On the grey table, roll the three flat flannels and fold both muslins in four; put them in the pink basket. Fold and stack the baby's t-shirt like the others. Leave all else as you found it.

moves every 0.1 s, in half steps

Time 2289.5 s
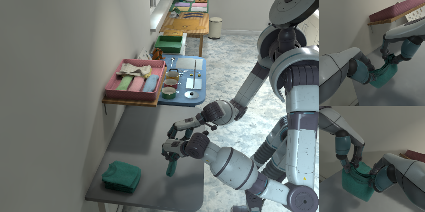C534 R521736518466593485406466504001t523549651i532571654m506571654e620748612 L516736495500596528588513454000t523453654i532433656m506438654e636727426

R483498493502502500500 L481498493498502498500
R469498488502506500500 L465496488498502496500
R459496483502506500500 L455496485498504494500
R459498483502506498500e468486472 L455498485498504494500
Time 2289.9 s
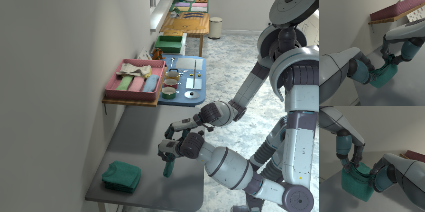C534 R516735516466593487406466506001t523549651i532571654m506571654e617746607 L510735493503596527587511452000t523453654i532433656m506438654e629725425

R459494485502506498500e451478485 L455496485496504494500
R461494485502506500500e438472500 L457496487496504496500
R459496487502506500500e432466509 L457496487496504496500
R459496487502506500500e432462509 L457496487498504496500
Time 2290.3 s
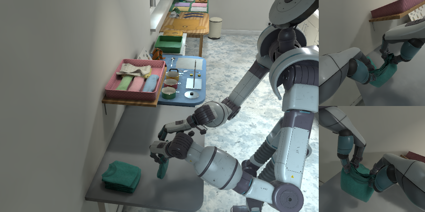C534 R508735512466594490406467509001t523549651i532571654m506571654e605741606 L501735490507597524586506450000t523453654i532433656m506438654e619722425

R461494485502508498500e434460507 L455496485498504494500
R461498485e436458504 L457500485498504494500
R461498487500506498500e438458508 L457498487498502496500
R461498489e441456510 L459498489498500498500
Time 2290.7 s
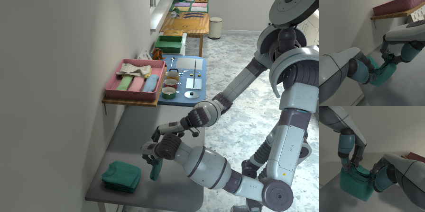C534 R499734509467594493406468513001t523549651i532571654m506571654e592732607 L492734487511597523585502447000t523453654i532433656m506438654e609719426

R463498491500504498500e442456508 L461500491496500498500
R463498491500504498500e444454506 L461500491496502498500
R461498489500504498500e446454504 L459500489498502496500
R461500491500504500500e450452503 L461502489498500496500
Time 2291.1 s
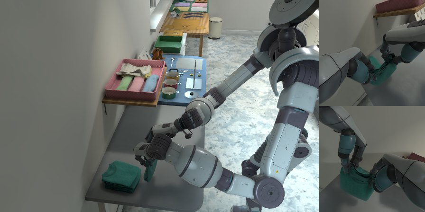C534 R492734507467594494407468516001t523549651i532571654m506571654e581723608 L484734485514597521584500446000t523453654i532433656m506438654e601717428

R463502491502504498500e452452501 L461502489
R463498491e454448499 L461498491498500498500
R463500489500504498500e456450497 L461500491498502496500
R465498490e460452497 L461500491
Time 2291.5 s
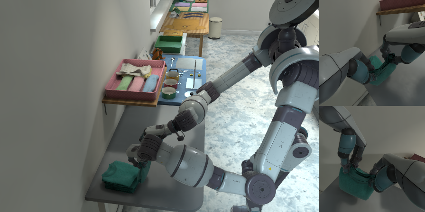C534 R484734505468595496407469519001t523549651i532571654m506571654e571713608 L476734483516597520584497446000t523453654i532433656m506438654e593715431

R478500494e474470498 L476504496
R492500499500500500500m500491496e490488501 L492500499498500500500
hold
hold
